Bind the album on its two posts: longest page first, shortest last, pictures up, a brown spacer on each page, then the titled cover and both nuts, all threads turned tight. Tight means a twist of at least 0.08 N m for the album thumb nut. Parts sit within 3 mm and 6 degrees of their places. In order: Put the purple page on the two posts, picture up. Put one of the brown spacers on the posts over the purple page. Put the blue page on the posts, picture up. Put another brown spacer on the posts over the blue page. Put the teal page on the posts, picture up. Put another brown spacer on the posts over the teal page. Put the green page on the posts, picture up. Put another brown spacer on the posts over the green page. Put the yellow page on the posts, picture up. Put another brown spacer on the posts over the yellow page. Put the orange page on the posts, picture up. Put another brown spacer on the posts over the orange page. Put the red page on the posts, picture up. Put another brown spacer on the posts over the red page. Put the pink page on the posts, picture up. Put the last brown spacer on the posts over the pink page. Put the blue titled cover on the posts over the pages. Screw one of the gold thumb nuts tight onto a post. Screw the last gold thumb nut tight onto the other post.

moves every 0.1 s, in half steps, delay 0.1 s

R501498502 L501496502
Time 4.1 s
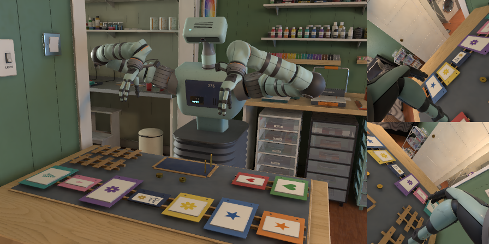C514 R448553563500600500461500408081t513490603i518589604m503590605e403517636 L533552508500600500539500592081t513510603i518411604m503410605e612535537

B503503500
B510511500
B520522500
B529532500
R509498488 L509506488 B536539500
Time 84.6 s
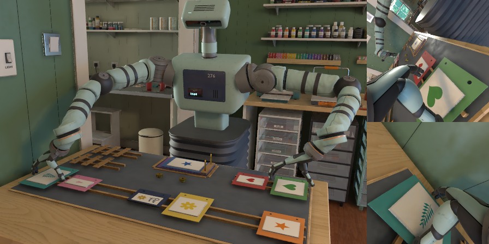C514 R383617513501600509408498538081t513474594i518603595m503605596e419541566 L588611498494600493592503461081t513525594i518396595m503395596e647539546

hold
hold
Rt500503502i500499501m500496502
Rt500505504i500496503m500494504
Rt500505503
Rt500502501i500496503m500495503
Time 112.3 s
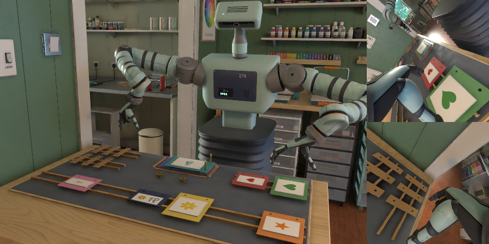C514 R441589581517598488420521556061t513489603i513589603m505537562e429516638 L588597498494600493592503461081t513525594i518396595m503395596e668547534

R493498488509484511500e498486464
R490494490507486512500e500484470
R488490491505486514500e502480473
R488488494505488514500e503478475
R486488498507490512500e505480476
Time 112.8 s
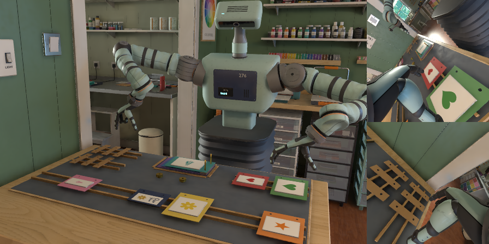C514 R439588579508600496411509546061t513489603i513589603m505537562e429512632 L588597498494600493592503461081t513525594i518396595m503395596e668547534

R487488500507490512500e504478482
R487488500506492511500e505482481
R489488499503494508500e505486486
R493488500502496506500e502490493
R494492502501498504500e502492493
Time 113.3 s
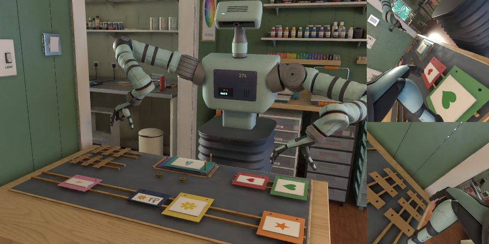C514 R435585578498600501408498539061t513489603i513589603m505537562e431506628 L588597498494600493592503461081t513525594i518396595m503395596e668547534

R497494502
R500496503500500503500
hold
hold
hold
hold
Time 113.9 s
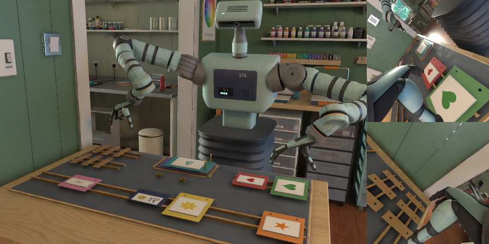C514 R434585578496600501408496538061t513489603i513589603m505537562e431506627 L588597498494600493592503461081t513525594i518396595m503395596e668547534

hold
R501498502
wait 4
R502512503t500509501i500492500 L501510502
R502530503t500512497i500484492 L501526502
R501554502t500515491i500483488 L501546502
R500576500t500513487i500488488 L500556503
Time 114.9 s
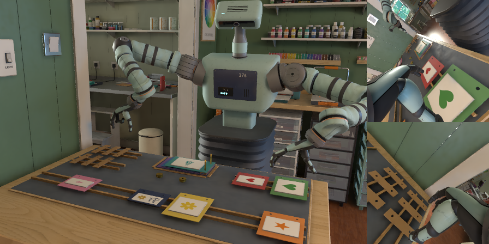C514 R434592578496600501408496539040t513502601i513572597m505537562e430508623 L588603498494600493592503461081t513525594i518396595m503395596e667550534

R501586502t500511489i501490494 L500546503
R501582502499498498500t500510494i500497498 L502530503
R500560503t499503498i500496500 L501514504
R501536504t500503500i499500500
R502514503t500501500i500497500m500500499
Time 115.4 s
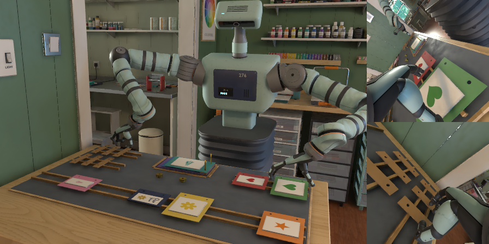C514 R434612578497600501407497538024t513514591i513564591m505537562e429518614 L588611498494600493592503461081t513525594i518396595m503395596e666555535

Ri500499500m500500501
R500496500500500500500i500498500m500499500
Rt500501499i500498499m500500498
Rt500499500i500499500m500499500
Rt501501500i500501500m500500501
L501498502
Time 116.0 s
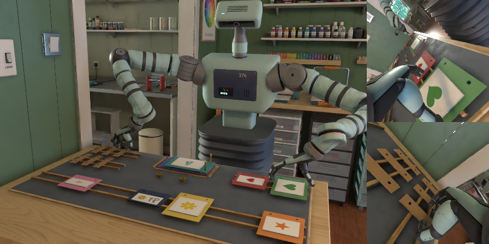C514 R435612578497600501407497538021t514515590i514562591m505536562e429519614 L588611498494600493592503461081t513525594i518396595m503395596e666555535

Rt500501500i500501500 L503498500
hold
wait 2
R500502500
R500508500
R498516501
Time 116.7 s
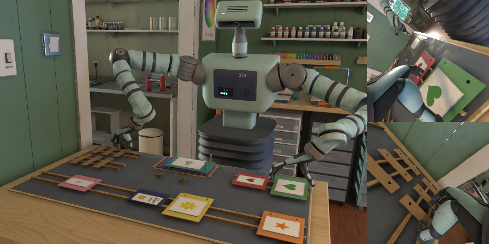C514 R435613578497600501408497538021t513516590i514563591m505536563e429519613 L589611498494600493592503461081t513525594i518396595m503395596e667555535

R500520503
R501518502
R501512502
hold
hold
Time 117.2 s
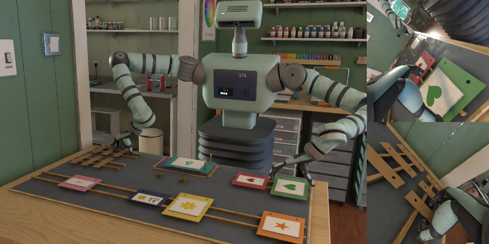C514 R434617578497600502408497538021t513516590i514563591m505536563e429522611 L589611498494600493592503461081t513525594i518396595m503395596e667555535

hold
Rt501505500i501495500
Ri501490500
Ri500495500
Ri500495500
hold
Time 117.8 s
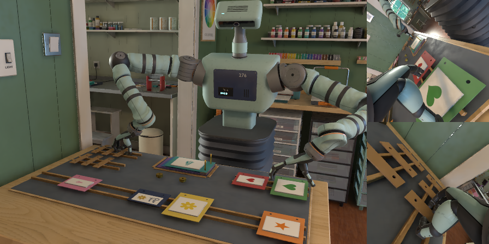C514 R434617578497600501408497538013t514521591i514556592m505536563e429522611 L589611498494600493592503461081t513525594i518396595m503395596e667555535

Rt500502500
Rt499500499i500499499m500500499
Rt500502499i501497499m500500497
hold
Rt501503499i501496499m500500497
Rt500503499i500495499m500500497
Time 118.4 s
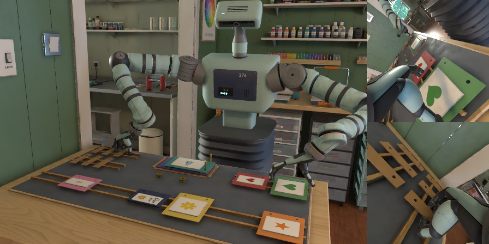C514 R434617578497600501408497538011t514522590i515555591m505536560e429522611 L589611498494600493592503461081t513525594i518396595m503395596e667555535

Rt500503499
Rm500500497
Ri501495498
R498492501
R501482502m500501498
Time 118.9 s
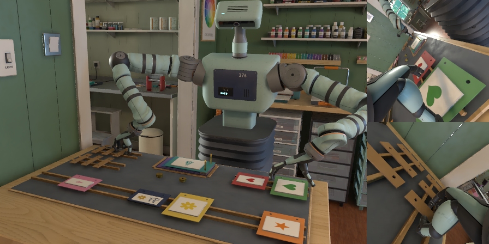C514 R434617578497600501407497538010t515522590i514554592m505537556e429522611 L589611498494600493592503461081t513525594i518396595m503395596e667555535

R509466498
R521448491
R541442481
R561446474
R577458466
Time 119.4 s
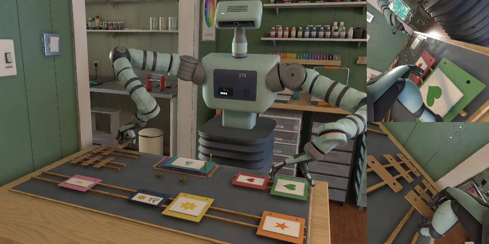C514 R441606575497600501407497538011t515523590i515554592m505538554e430517611 L589611498494600493592503461081t513525594i518396595m503395596e667555535

R588474460
R594488458
R597496459
R597498459
R597498459
